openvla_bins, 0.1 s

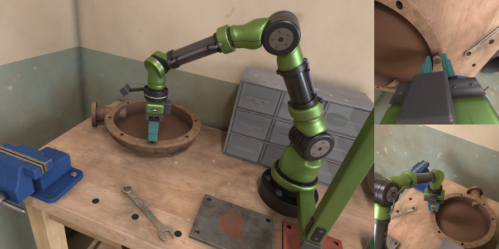R -106 29 769, -13 86 49, 9 51 -86, 29. Camera 542, 13 -86 -50

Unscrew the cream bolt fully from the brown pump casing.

128 128 128 128 128 128 0
